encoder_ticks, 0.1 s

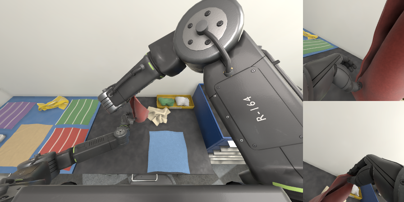R joints 121 -17 -125 97 68 -82 135, 498 96 1143, 36 -11 -93, 89 -27 37, 0, tips 13 30 105, 22 40 105, 6 40 105, -9 36 47, -18 35 43. L joints 22 42 -69 110 151 64 -24, 494 129 929, 63 -53 -57, -64 -77 0, 37, tips 12 -14 104, 20 -64 105, 5 -64 105, -8 -34 56, -18 -33 50. Torso joints 862. Base. Head 0 50. Camera 130 2 1527, 64 0 -77, 0 -100 0
3425,1855,627,3156,2826,1119,3580,0,13,30,105,22,40,105,6,40,105,-9,36,47,-18,35,43,2297,2525,1267,3298,3764,2775,1770,37,12,-14,104,20,-64,105,5,-64,105,-8,-34,56,-18,-33,50,862,0,0,2048,2047,2618

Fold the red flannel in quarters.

3426,1855,627,3156,2826,1118,3580,0,14,49,98,17,31,100,4,32,101,-9,36,47,-18,35,43,2314,2506,1272,3266,3778,2760,1762,37,12,-15,104,20,-64,105,5,-64,105,-8,-34,56,-18,-33,49,862,0,0,2048,2049,2618
